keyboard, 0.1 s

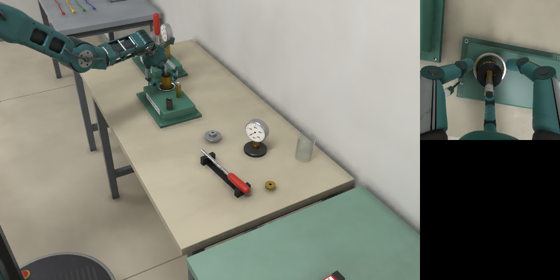R -173 798 1458, 29 93 22, 16 18 -97, 60, tips 0 -38 152, 33 19 152, -33 19 152. Base. Camera 896, 0 60 80, 100 0 0

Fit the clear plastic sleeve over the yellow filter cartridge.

> r13
